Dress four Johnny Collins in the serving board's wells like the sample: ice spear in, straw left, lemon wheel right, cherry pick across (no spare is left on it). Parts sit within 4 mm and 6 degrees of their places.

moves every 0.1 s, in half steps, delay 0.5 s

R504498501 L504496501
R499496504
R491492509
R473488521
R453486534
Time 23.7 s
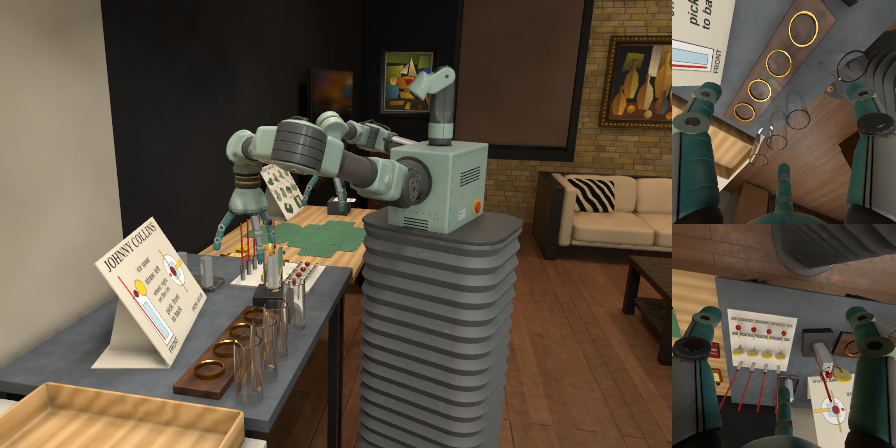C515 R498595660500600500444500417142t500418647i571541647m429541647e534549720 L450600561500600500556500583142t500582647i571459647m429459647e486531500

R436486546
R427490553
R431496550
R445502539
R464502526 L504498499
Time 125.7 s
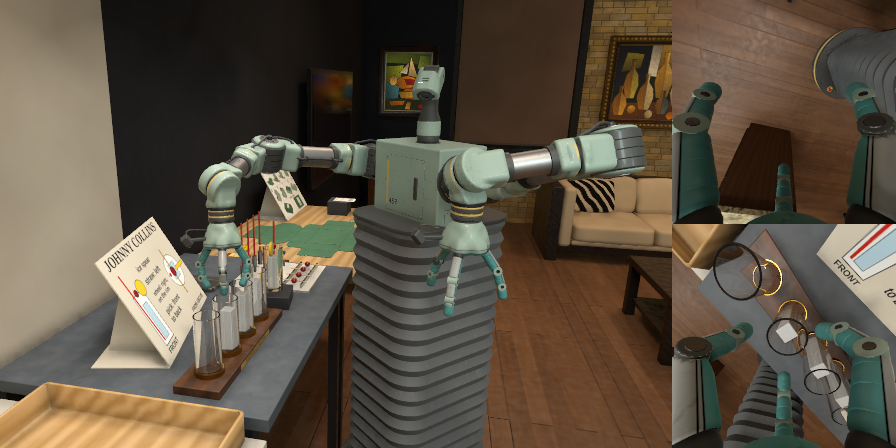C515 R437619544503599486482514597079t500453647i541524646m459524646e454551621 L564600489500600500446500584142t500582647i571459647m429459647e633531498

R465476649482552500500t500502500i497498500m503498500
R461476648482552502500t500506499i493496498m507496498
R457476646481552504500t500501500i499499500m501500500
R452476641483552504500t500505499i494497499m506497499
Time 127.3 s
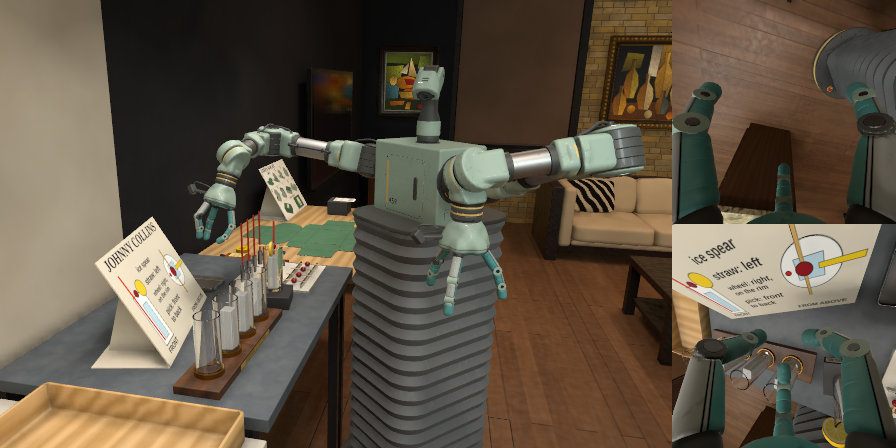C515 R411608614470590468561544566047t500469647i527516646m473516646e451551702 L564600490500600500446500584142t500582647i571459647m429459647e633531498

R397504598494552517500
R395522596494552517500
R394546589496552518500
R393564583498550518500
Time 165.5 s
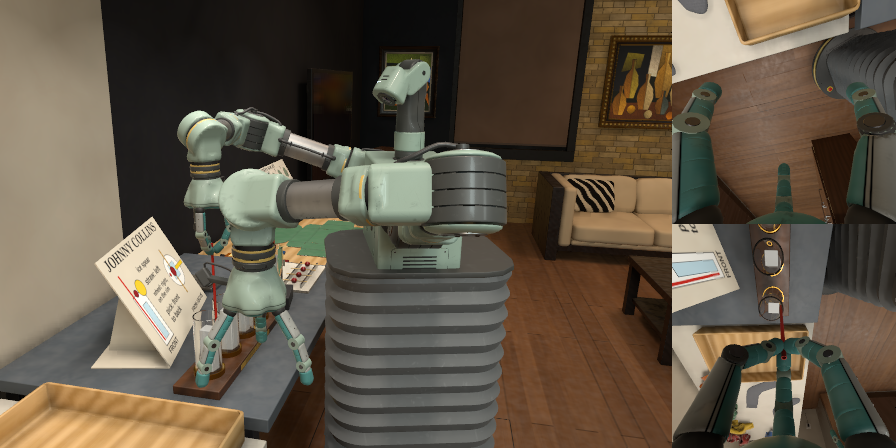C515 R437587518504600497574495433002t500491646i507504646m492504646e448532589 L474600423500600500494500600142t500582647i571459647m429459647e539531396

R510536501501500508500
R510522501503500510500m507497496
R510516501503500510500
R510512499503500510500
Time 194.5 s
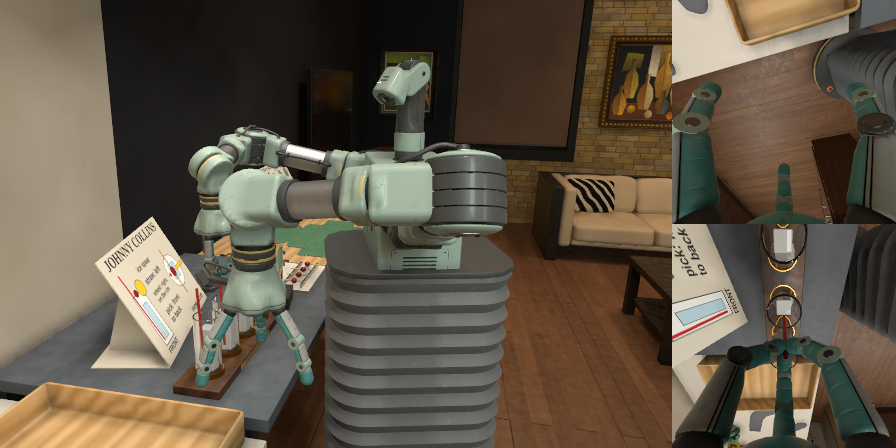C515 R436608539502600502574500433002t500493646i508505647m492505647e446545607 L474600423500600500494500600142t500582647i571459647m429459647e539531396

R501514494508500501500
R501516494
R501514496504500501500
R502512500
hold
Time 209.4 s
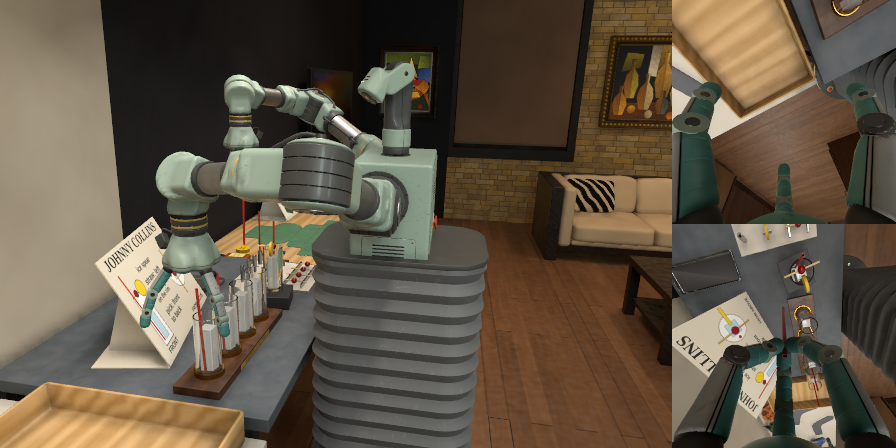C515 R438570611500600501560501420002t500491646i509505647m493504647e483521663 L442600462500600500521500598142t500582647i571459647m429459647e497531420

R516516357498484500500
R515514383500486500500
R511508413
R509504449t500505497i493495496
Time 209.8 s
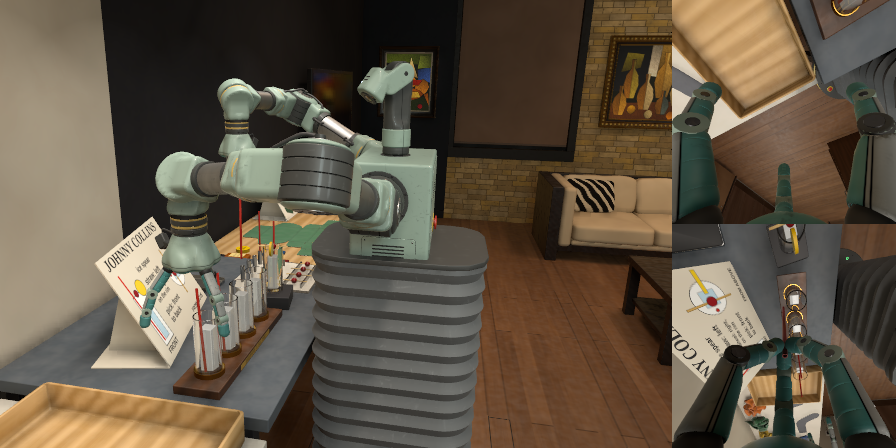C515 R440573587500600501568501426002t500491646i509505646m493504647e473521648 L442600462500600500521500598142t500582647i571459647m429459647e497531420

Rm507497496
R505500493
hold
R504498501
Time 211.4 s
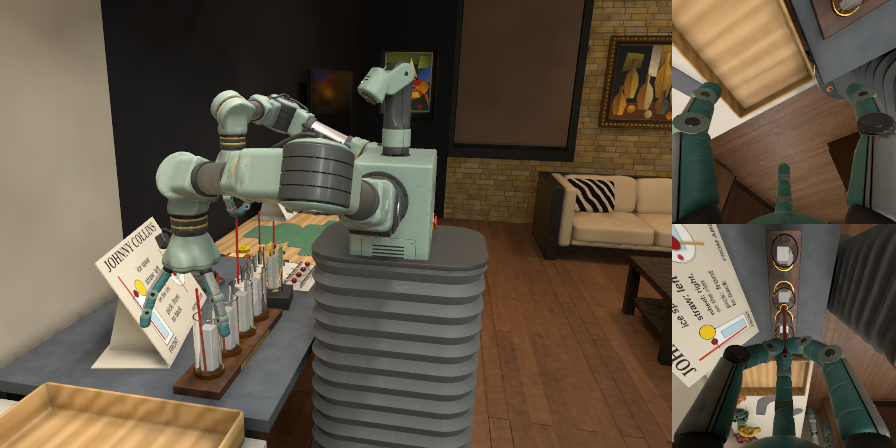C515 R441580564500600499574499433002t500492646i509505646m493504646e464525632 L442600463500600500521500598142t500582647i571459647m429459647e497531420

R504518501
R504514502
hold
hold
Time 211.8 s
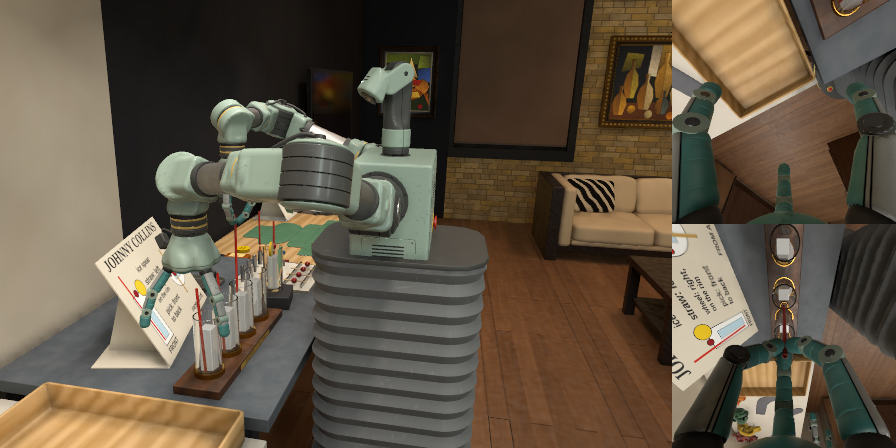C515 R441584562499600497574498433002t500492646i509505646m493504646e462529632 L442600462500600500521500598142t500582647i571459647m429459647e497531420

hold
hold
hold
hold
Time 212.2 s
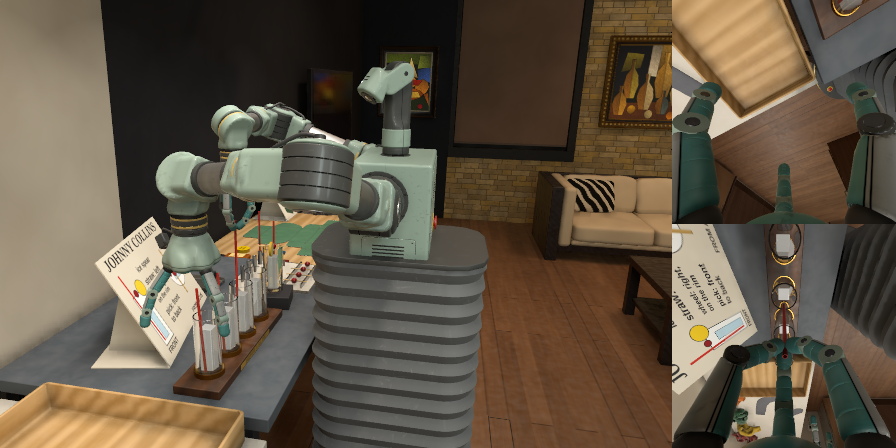C515 R441587562499600497574498433002t500492646i509505646m493504646e461531632 L442600462500600500521500598142t500582647i571459647m429459647e497531420

hold
R503498504
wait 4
R504510502
R502522502502500498500
R502546500504500499500
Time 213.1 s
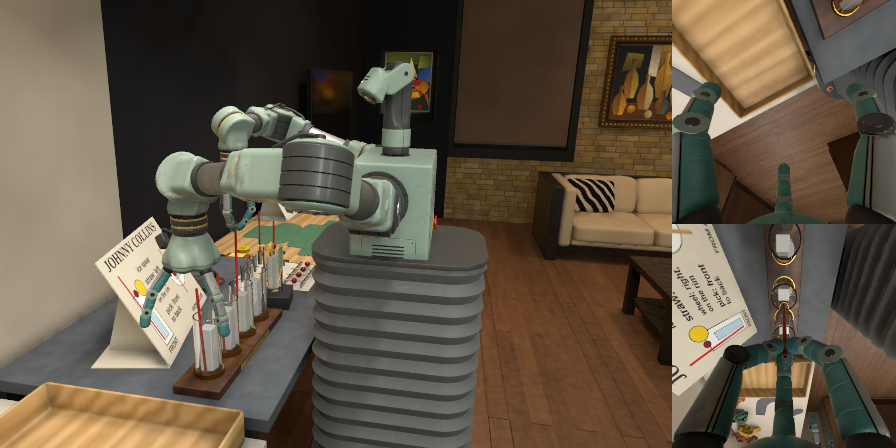C515 R441587563499600497574498433002t500492646i509505646m493504646e461531632 L442600462500600500521500598142t500582647i571459647m429459647e497531420

R502562500506500499500
R502570500
R504572501504500499500
R504566501504500499500t501505497i493496496m506497497
R504560501
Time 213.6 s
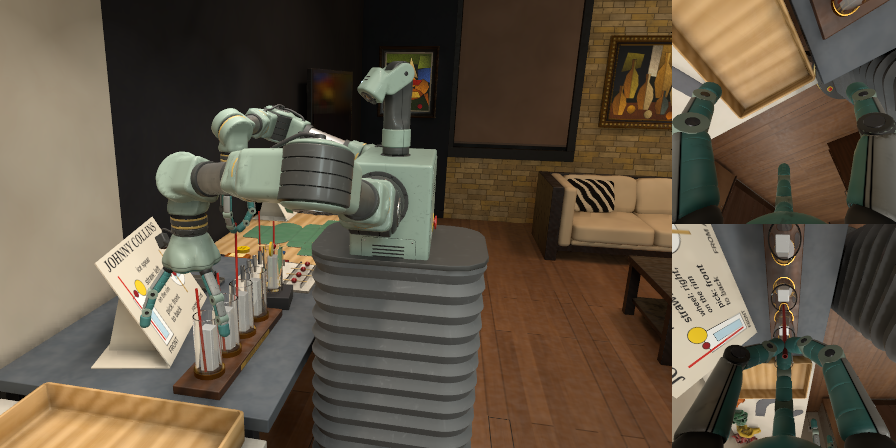C515 R441590563500600497574498433002t500492646i509505646m493504646e461533632 L442600462500600500521500598142t500582647i571459647m429459647e497531420

R504550502
R504538502502500500500
hold
hold
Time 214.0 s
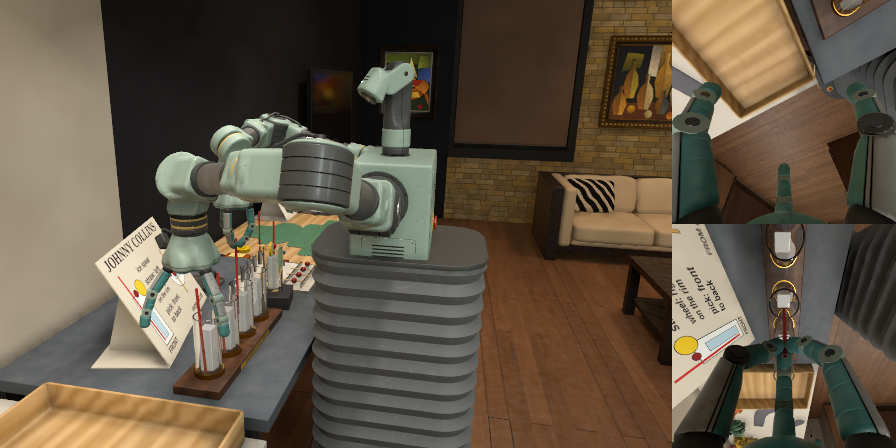C515 R441601562501600500574500433002t500492646i509505646m493504646e459539631 L442600462500600500521500598142t500582647i571459647m429459647e497531420

R502502500
hold
hold
hold
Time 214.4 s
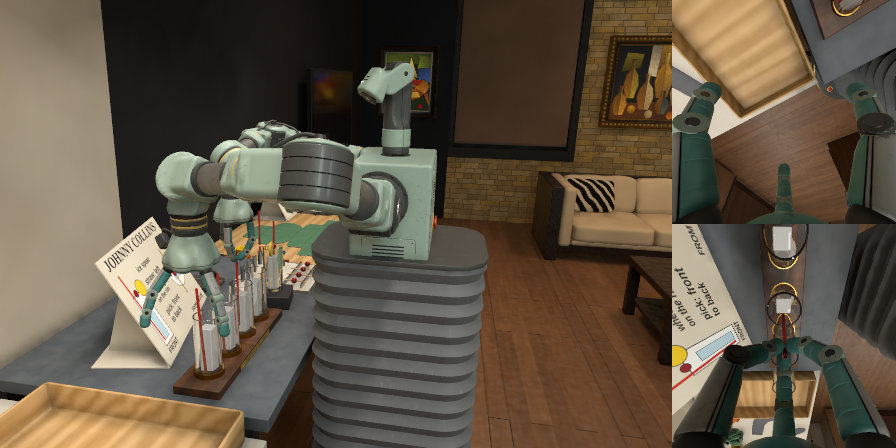C515 R441608563501600501574500433002t500492646i509505646m493504647e457543630 L442600462500600500521500598142t500582647i571459647m429459647e497531420

R502502500502500500500
R500506498502500498500
R501512496504500497500
R501516496
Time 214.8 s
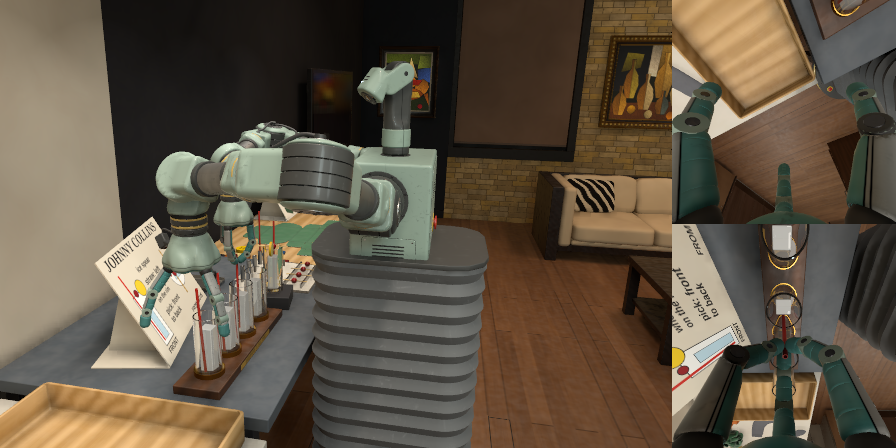C515 R441608562501600502574500433002t500492646i509505646m493504647e457543630 L442600462500600500521500598142t500582647i571459647m429459647e497531420

R501516496
R502512498
hold
hold
R504500502
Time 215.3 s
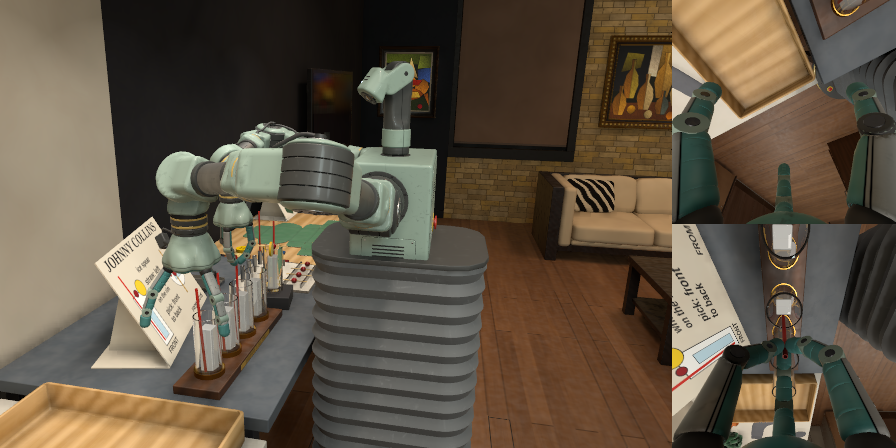C515 R441610562502600503574501433002t500492646i509505646m493504647e457544628 L442600462500600500521500598142t500582647i571459647m429459647e497531420

hold
hold
Rt500502499i497498498m503499498
Rt500500501i500500501m501500500
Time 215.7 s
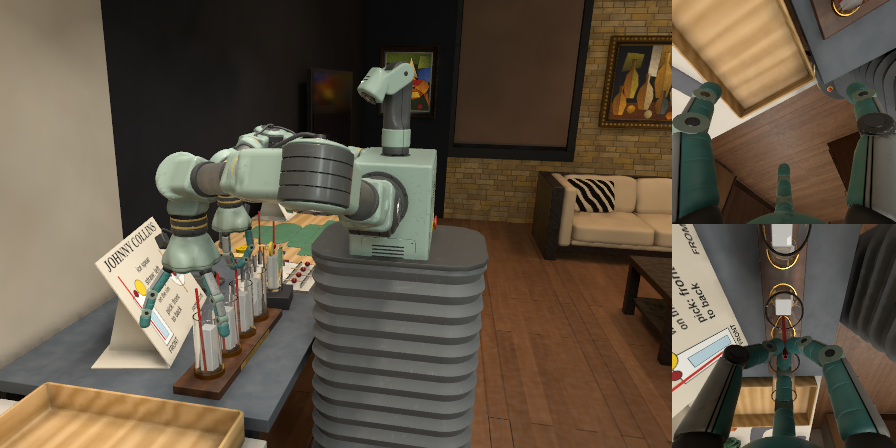C515 R441612561503600504574501433002t500492646i509505646m493504646e456545627 L442600462500600500521500598142t500582647i571459647m429459647e497531420

Rt500498500i501501500m499501500
R502498502t500497500i502501500m497501500
R502490502t500496499i503502499m496502500
R502480502t500492500i507504500m491505500
R503458506t500485500i513507500m486509500
R502440514500502500500t500487501
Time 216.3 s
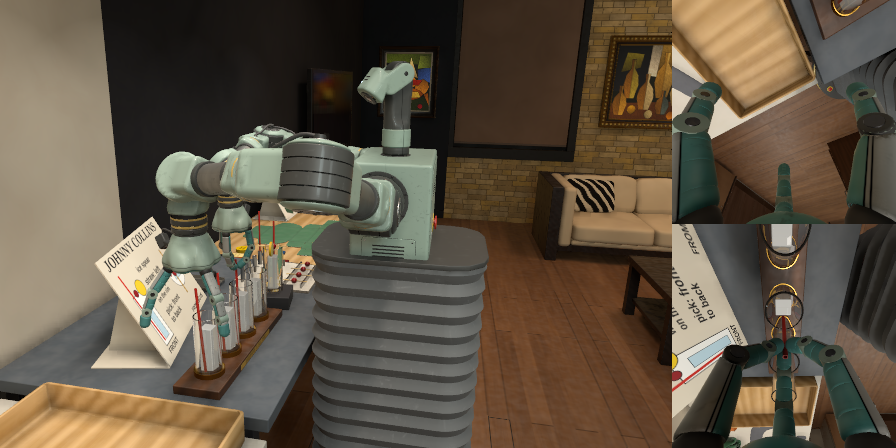C515 R441612561503600504574501433004t500491647i510506647m493504647e456545627 L442600462500600500521500598142t500582647i571459647m429459647e497531420

R501430538500504500500
R500432566500506500500m496502500
R499446603500510500500
R498462629498512500500t500499500
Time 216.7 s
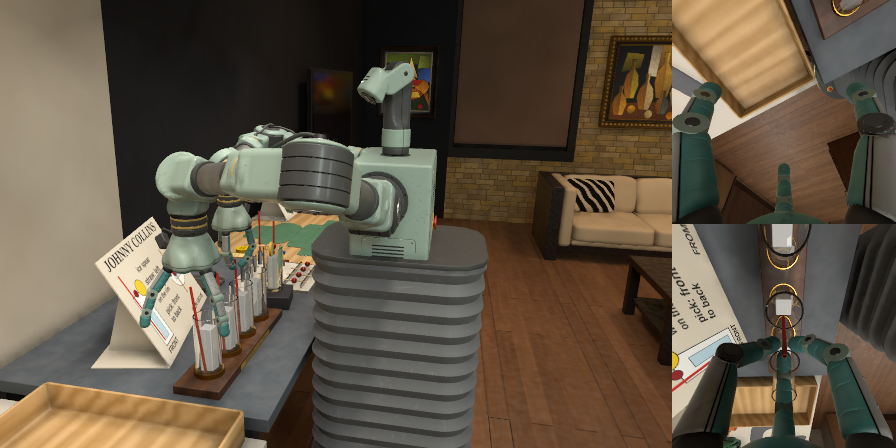C515 R441610562503600504574501433020t500482646i516510646m485508646e457544627 L442600462500600500521500598142t500582647i571459647m429459647e497531420

R497474649498516500500
R496482657500516500500
R496484659500516500500
R496486657500516502500
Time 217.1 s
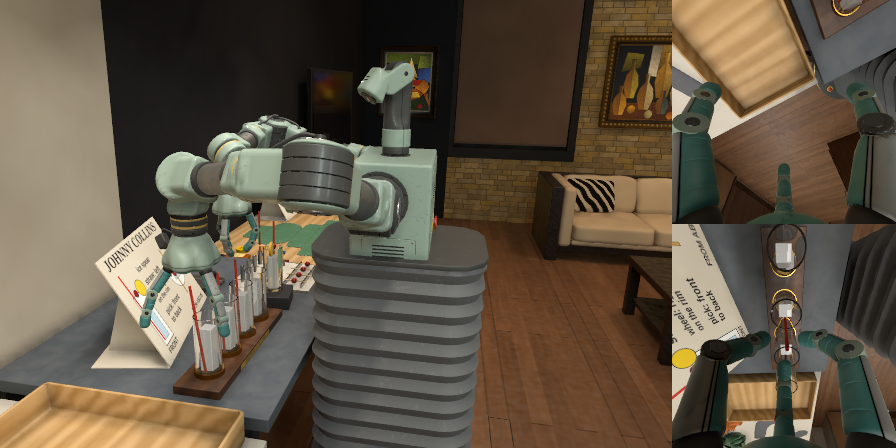C515 R440600569503600504572501431037t500474647i523514646m477513646e460537634 L442600462500600500521500598142t500582647i571459647m429459647e497531420

R496488657500516502500
R496488659500516502500
R496488661500516500500
R496490661500516500500
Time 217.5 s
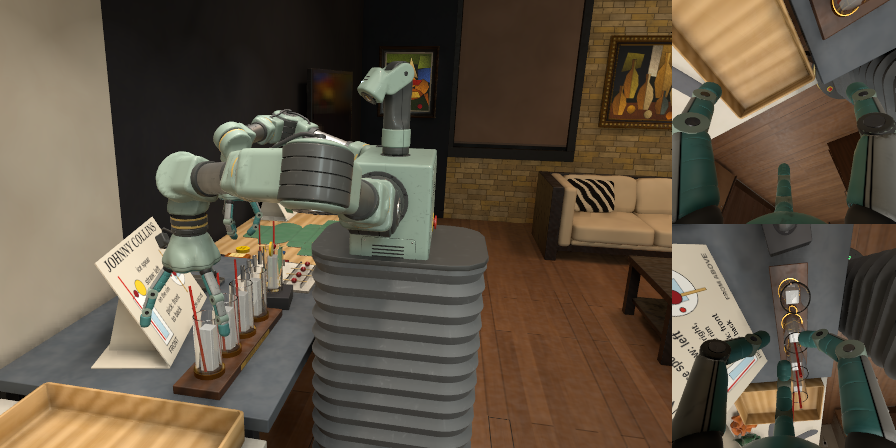C515 R439597591503600503566500425038t500473647i523514646m477513646e469535653 L442600463500600500521500598142t500582647i571459647m429459647e497531420

R498496659500514500500
R496502659500514502500
R498510657500514502500
R496516659500516502500
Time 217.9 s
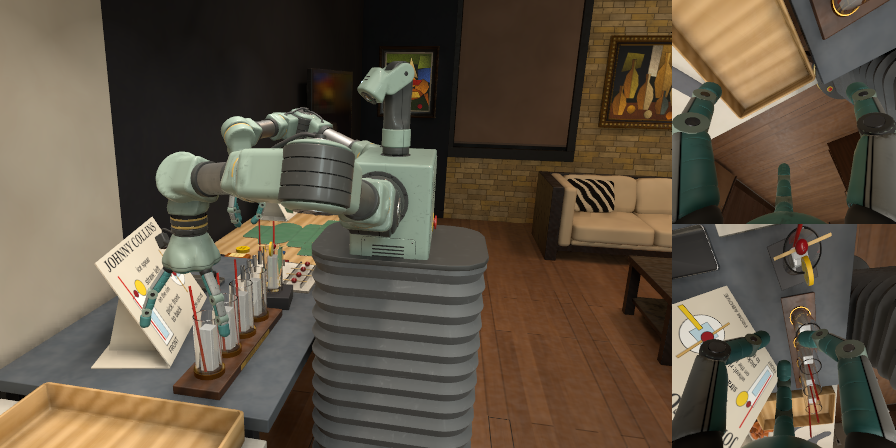C515 R438596614502600502560500420038t500473647i523514646m477513646e481535669 L442600462500600500521500598142t500582647i571459647m429459647e497531420

R496518659500516502500
R496520659500516500500
R496520657502516500500
R498522657502516500500
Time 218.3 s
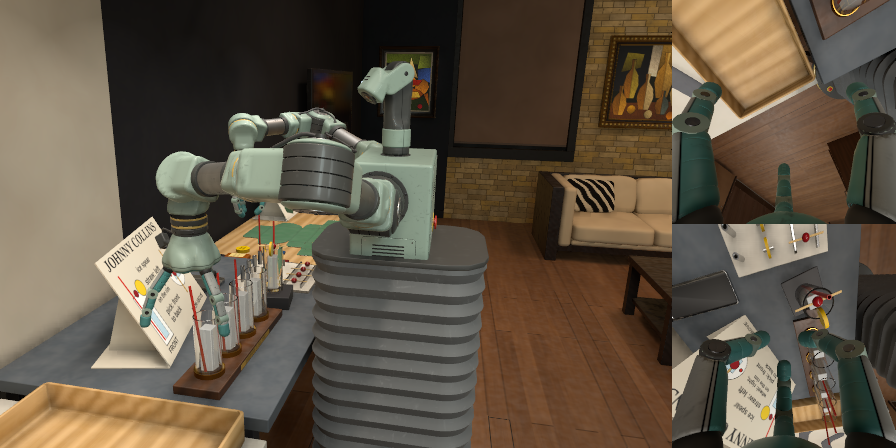C515 R437596638502600501554500416038t500473647i523514646m477513646e493537680 L442600463500600500521500598142t500582647i571459647m429459647e497531420

R498522657502516502500
R498520657500516502500
R496520657500516502500
R496520657500516502500
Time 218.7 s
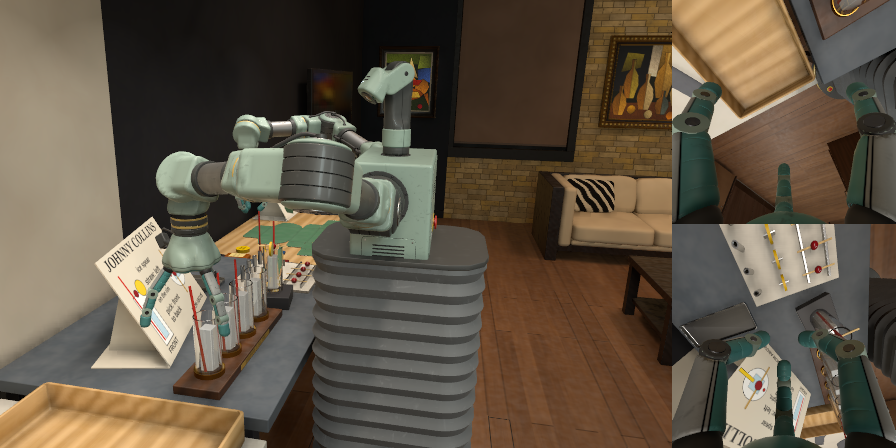C515 R436599661502600500547499412038t500473647i523514646m477513646e501540686 L442600463500600500521500598142t500582647i571459647m429459647e497531420

R497522651502514502500
R498524641502514502500
R498520615
R499516585502508502500
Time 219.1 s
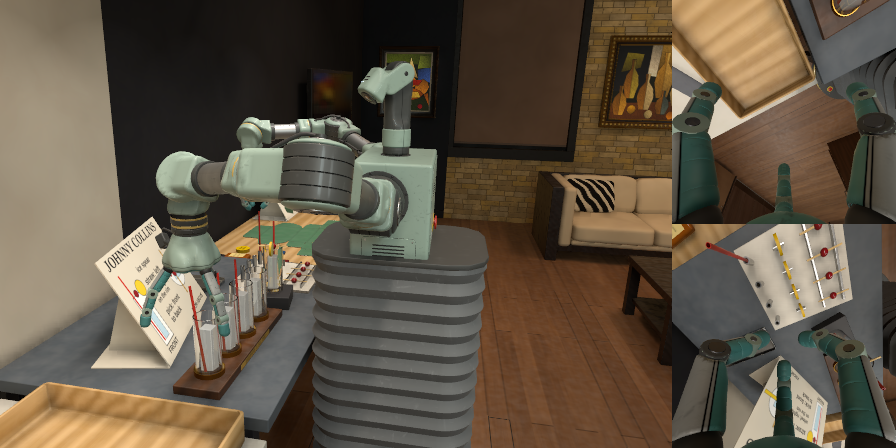C515 R435602685501600500539499408038t500473647i523514646m477513646e505543689 L442600463500600500521500598142t500582647i571459647m429459647e497531420

R500508550
R503504525502504500500
hold
hold
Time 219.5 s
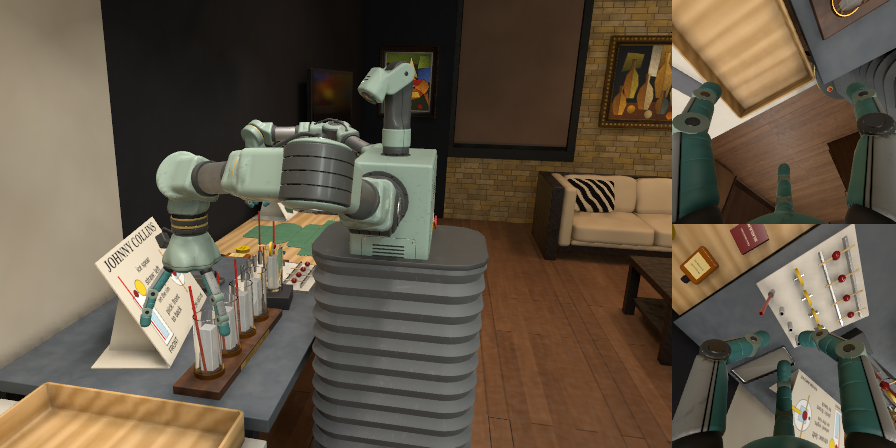C515 R435606706501600499532499405038t500473647i523514646m477513646e503546689 L442600463500600500521500598142t500582647i571459647m429459647e497531420

hold
hold
hold
hold
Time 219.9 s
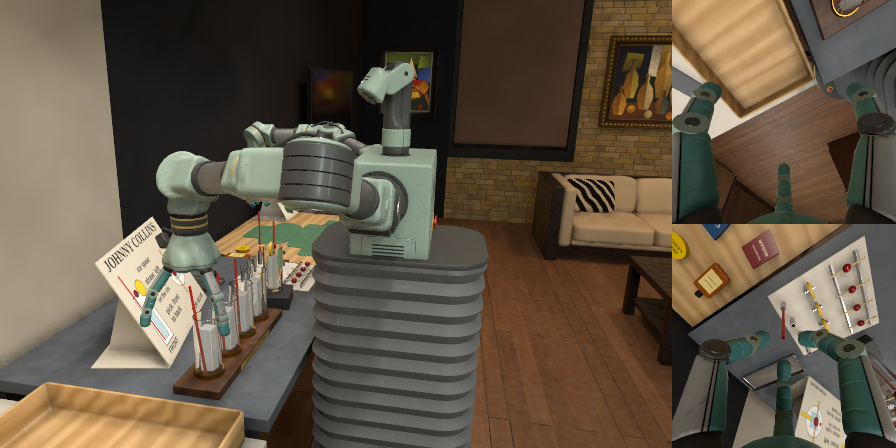C515 R434607713500600500530500405038t500473647i523514646m477513646e500548688 L442600463500600500521500598142t500582647i571459647m429459647e497531420

hold
hold
R502496498
R502496496
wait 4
R502502498t500505500i497498500m504498500
R500510498
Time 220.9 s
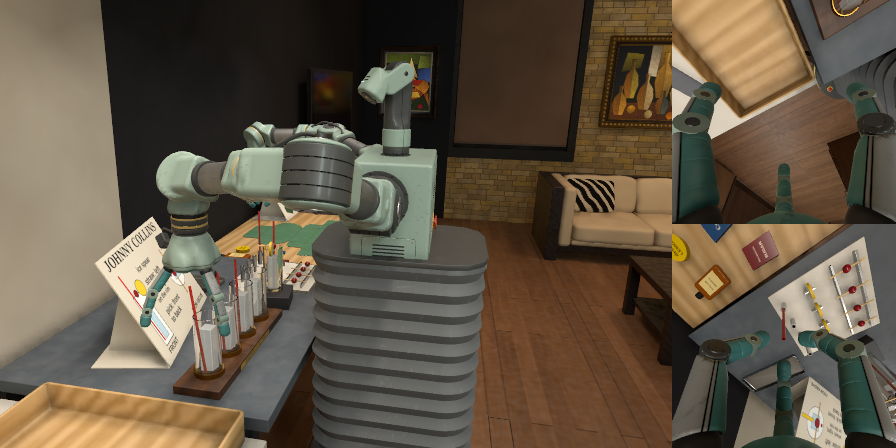C515 R434607713501600500530500405038t500473647i523514646m477513646e500547687 L442600463500600500521500598142t500582647i571459647m429459647e497531420

R501522496500498502500t500505500i497498500m504498500
R501534496t500505500i496498500m504498500
R501542496t500505500i496498500m504498500
R502544498t500505500i496498500m504497500
R502540498t500505500i496498500m504497500
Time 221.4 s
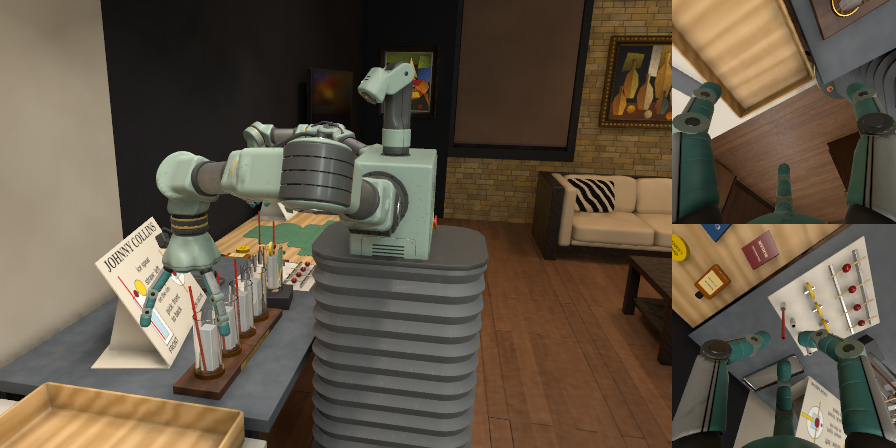C515 R434608713501600500530500405033t500476647i522513646m479512646e500548688 L442600463500600500521500598142t500582647i571459647m429459647e497531420

R502530500t500505500i496498500m504497500
Rt500505500i496498500m504498500
Rt500505500i496497500m504498500
Rt500505500i496497500m504498500
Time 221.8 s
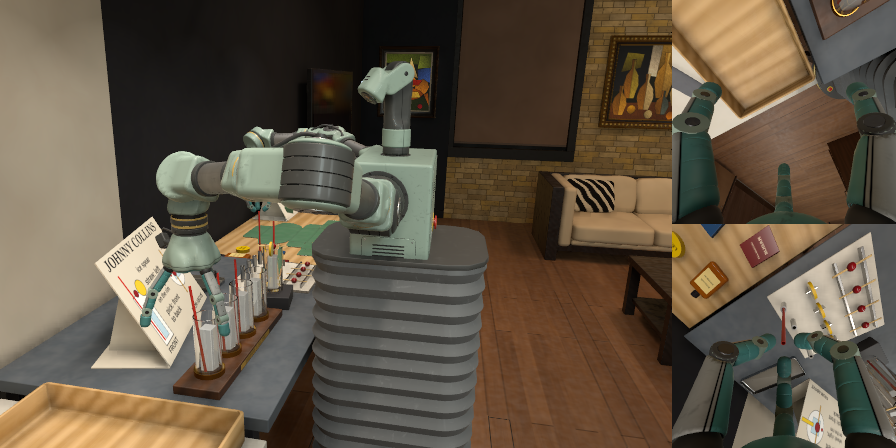C515 R434614712500600500531500405023t500482647i518510646m483510647e501551688 L442600463500600500521500598142t500582647i571459647m429459647e497531420

Rt500505500i496497500m504497500
Rt500505500i496498500m504497500
Rt500505500i496498500m505497500
Rt500502500i498499500m505497500
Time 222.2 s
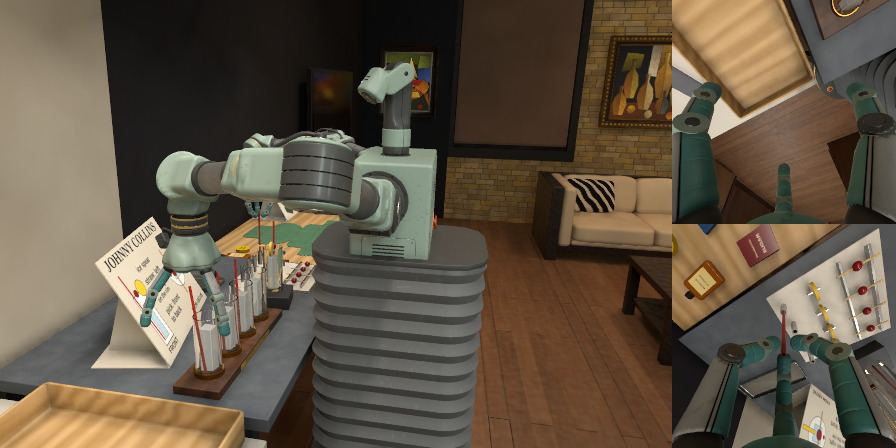C515 R434618712500600500531500405012t500488647i513508646m488507647e500553688 L442600463500600500521500598142t500582647i571459647m429459647e497531420

Rt500503498i496498498m505498497
Rt500506496i492495495m508496494
Rm507496495
Rt500505497
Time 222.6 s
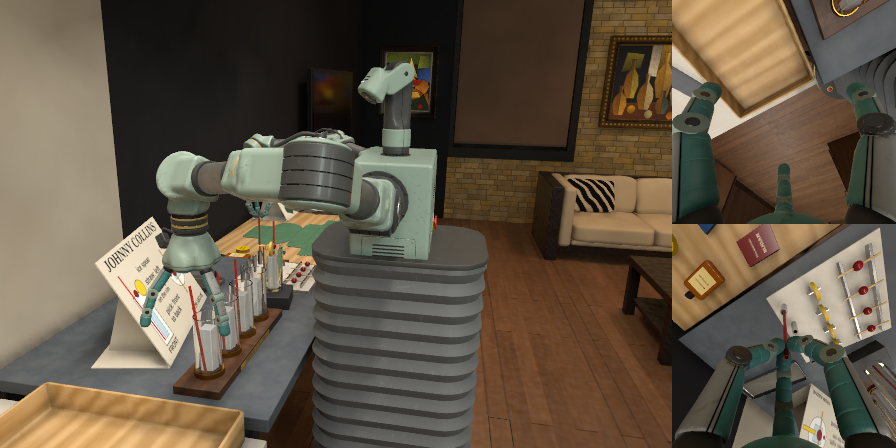C515 R434618712500600500531500405003t500493647i510506647m491505647e500553688 L442600463500600500521500598142t500582647i571459647m429459647e497531420

R504490499i493497496
R504480499m507497496
R504460499
R502444498
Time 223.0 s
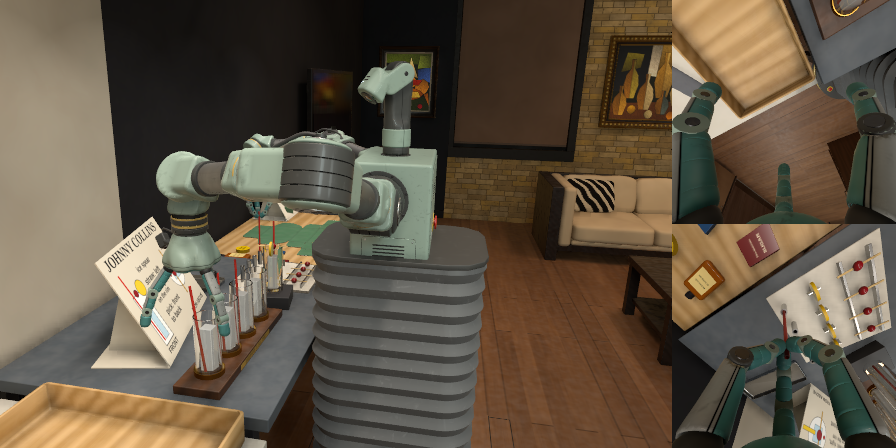C515 R434618712500600500531500405001t500494646i509505647m492504647e500553688 L442600463500600500521500598142t500582647i571459647m429459647e497531420

R502430496
R499424492
R493424475500498500500
R484426452500496500500
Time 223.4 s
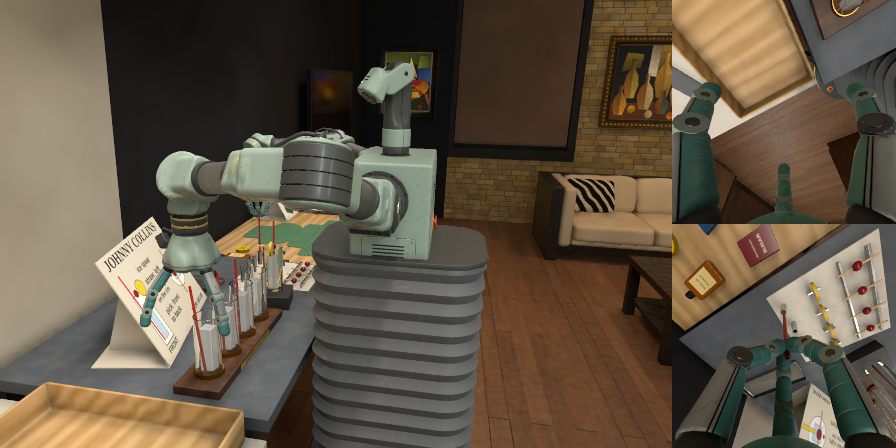C515 R434616712500600500531500405001t500494646i509505646m492504647e501552688 L442600463500600500521500598142t500582647i571459647m429459647e497531420

R472434420500490500500
R463440394500488500500
R461446376500486500500
R463448366500484500500
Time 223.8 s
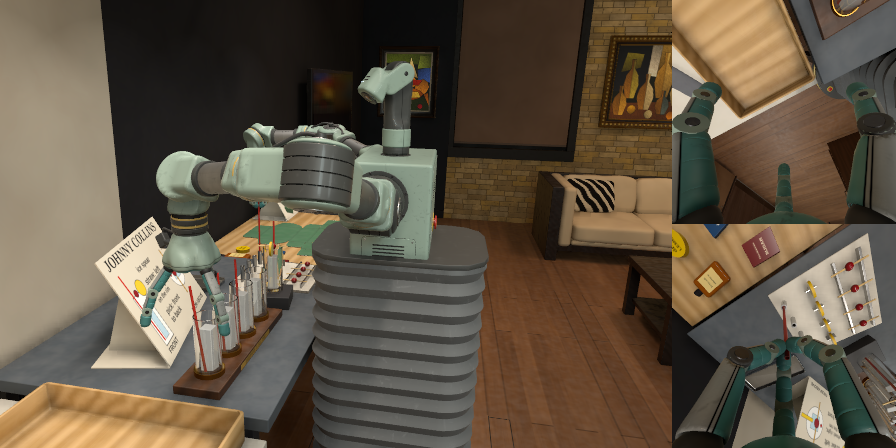C515 R433606712500600500531500405001t500494646i509505646m492504646e501547687 L442600463500600500521500598142t500582647i571459647m429459647e497531420

R466450359500484500500
R472452357498484500500
R478454354498484500500
R484454353498484500500e465464459
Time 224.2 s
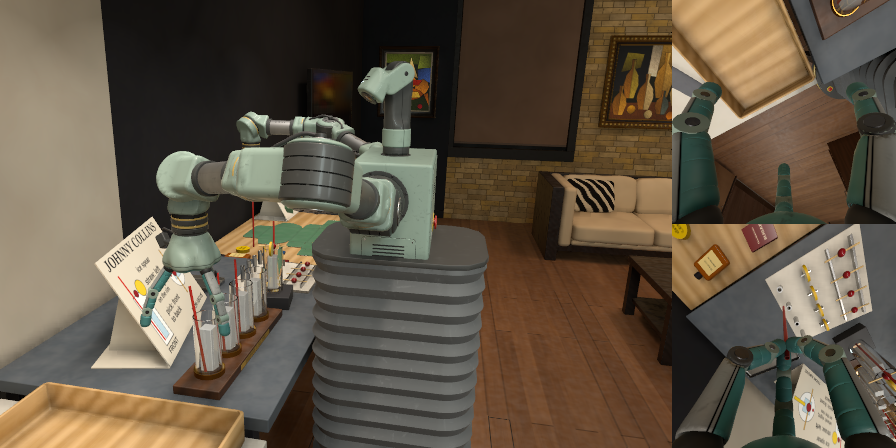C515 R428597699500600500536500407001t500494646i509505646m492504646e498541685 L442600463500600500521500598142t500582647i571459647m429459647e497531420

R492458354500482500500
R499458353500482500500
R509462352500482500500
R515464353498482500500
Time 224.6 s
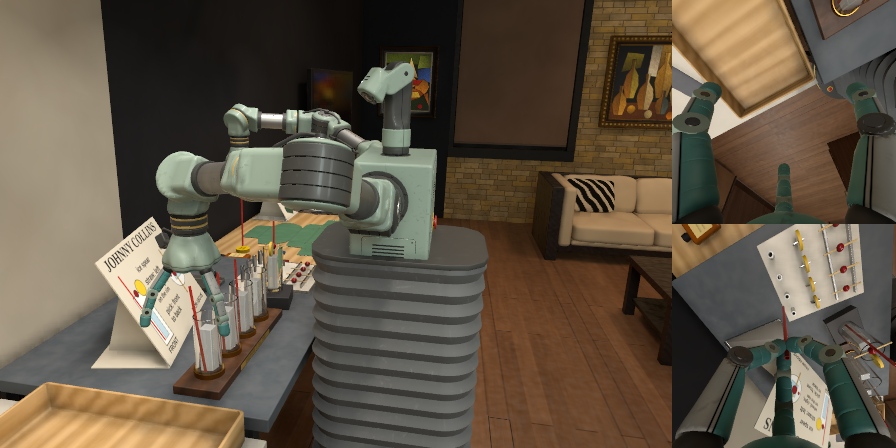C515 R423590677500600500543500410001t500494646i509505646m492504646e494536681 L442600463500600500521500598142t500582647i571459647m429459647e497531420

R525466352498482500500
R531470353498482500500
R540472356500482500500
R546476357500482500500
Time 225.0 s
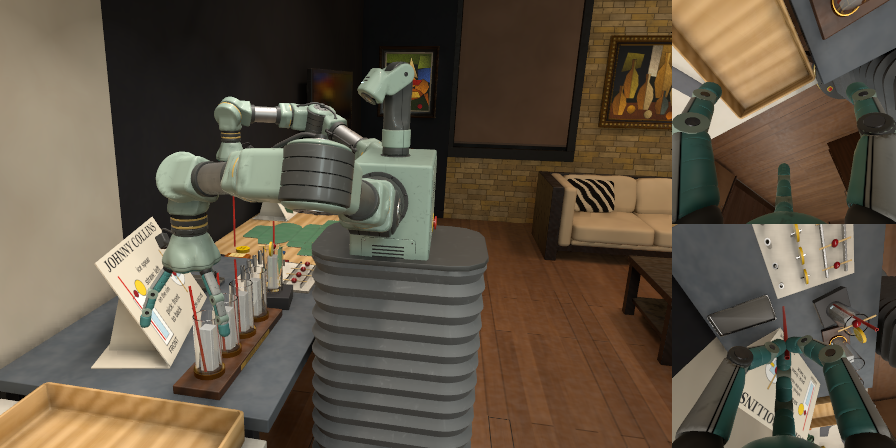C515 R422584655500600501551501414001t500494646i509505646m492504646e490531675 L442600463500600500521500598142t500582647i571459647m429459647e497531420

R556478360500482500500
R562480363498482500500
R569482366498482500500
R573486368498484498500
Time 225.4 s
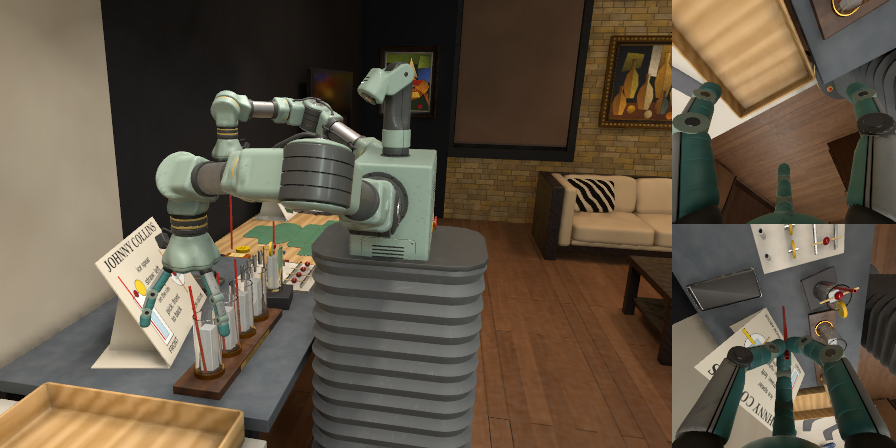C515 R425579633500600500559501419001t500494646i509505646m492504646e486527669 L442600463500600500521500598142t500582647i571459647m429459647e497531420

R576490375498484498500
R577492385498486498500
R566494408498488500500
R551496432500490500500
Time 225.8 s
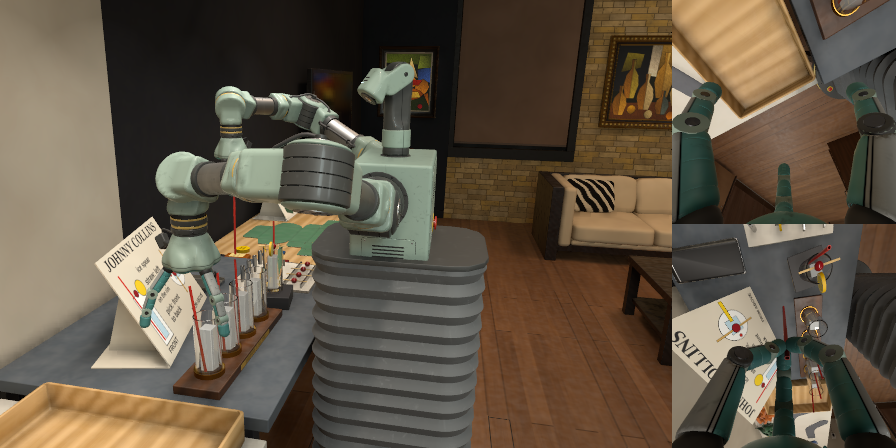C515 R433576612499600501566501425001t500494646i509505646m492504646e481524663 L442600462500600500521500598142t500582647i571459647m429459647e497531420

R533496462
hold
R509498495
R504498501498500500500
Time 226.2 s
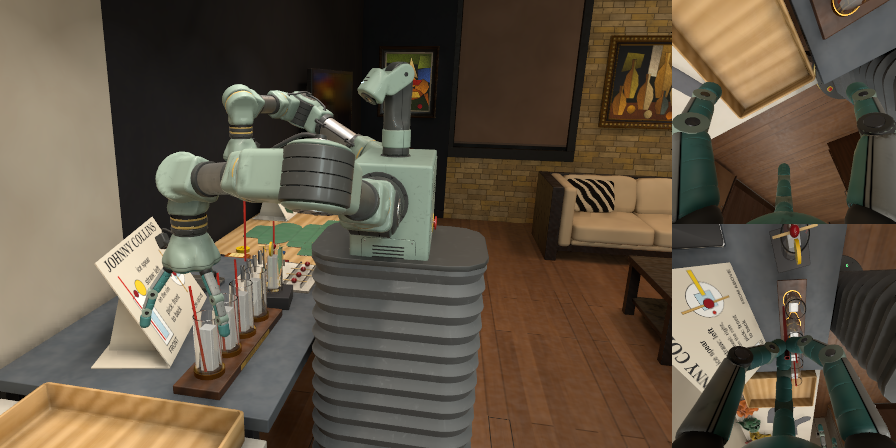C515 R443575594500600500572500430001t500494646i509505646m492504646e477522656 L442600462500600500521500598142t500582647i571459647m429459647e497531420

R504498501
hold
R504498502
R503504504
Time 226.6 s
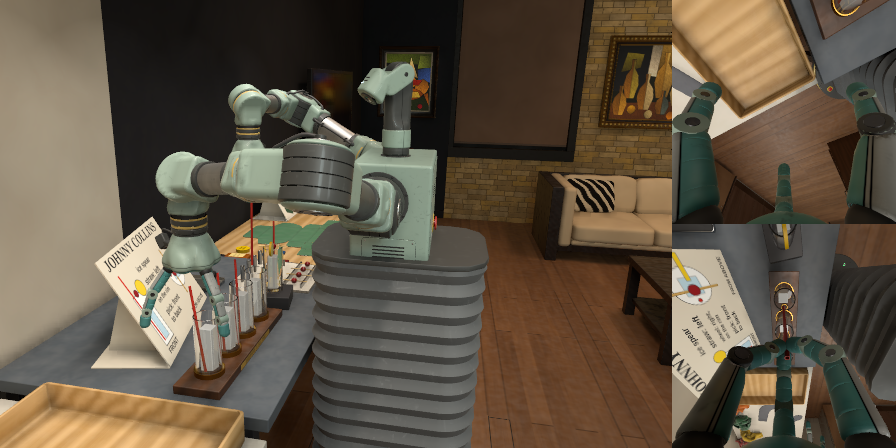C515 R447575589500600501574500432001t500494646i509505646m492504646e475522653 L442600462500600500521500598142t500582647i571459647m429459647e497531420

R501514508498500498500
R501526508496500498500
R499538504t501504498i492496496
R500538498496500499500
